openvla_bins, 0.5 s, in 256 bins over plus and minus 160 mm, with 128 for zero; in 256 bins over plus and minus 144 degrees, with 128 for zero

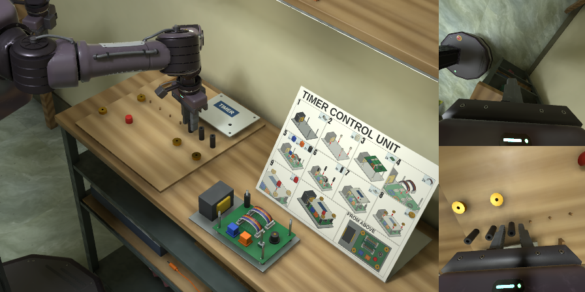R -83 -66 1982, 0 75 66, -60 -53 60, 28. L -525 -300 2101, 1 75 66, 35 -62 70, 0. Base. Camera 1307, 0 -75 -66

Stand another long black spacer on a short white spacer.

128 125 125 128 128 128 1 128 128 128 128 128 128 0 128 128 128
